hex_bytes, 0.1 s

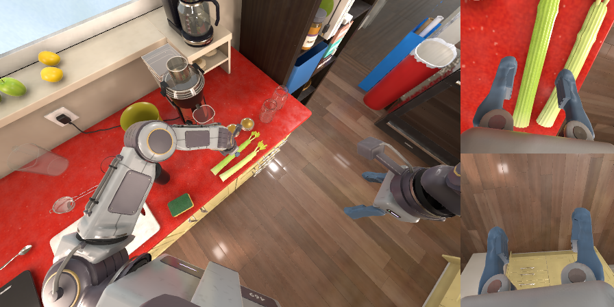R 263 328 40, -1 100 9, 60 -7 79, 72. L 12 688 286, 20 96 18, 67 0 -74, 44. Base. Camera 759, 0 93 36, 100 0 0

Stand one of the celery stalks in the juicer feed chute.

8008008008008008000008037FF8588038007F3639800800800
